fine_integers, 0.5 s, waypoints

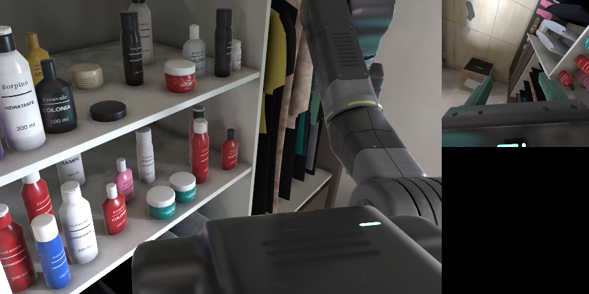R 399 228 1483, 20 9 -98, -45 89 -1, 84. Camera -272 -6 1796, 68 54 -50, 63 -77 3
39880,22785,148273,-6785,28435,639,8400

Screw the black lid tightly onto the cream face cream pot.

31946,35317,155281,-13709,24016,2943,8400
